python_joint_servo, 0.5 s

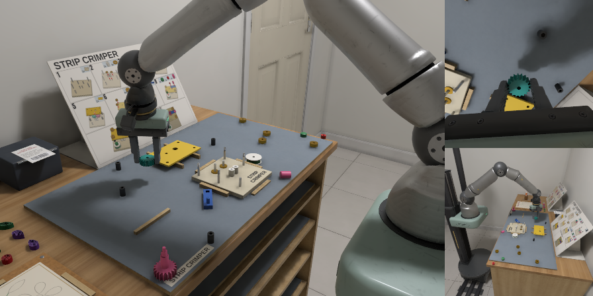R joints 3 46 24 86 -32 52 -89, 634 100 73, 8 -12 -99, 84 55 0, 38. Torso joints 496. Base. Camera 23 670 486, 51 -74 -43, -82 -57 1
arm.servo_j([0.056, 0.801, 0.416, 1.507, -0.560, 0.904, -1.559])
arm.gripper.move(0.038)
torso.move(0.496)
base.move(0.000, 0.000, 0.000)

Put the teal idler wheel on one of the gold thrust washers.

arm.servo_j([0.182, 0.582, 0.366, 1.841, -0.490, 0.784, -1.403])
arm.gripper.move(0.028)
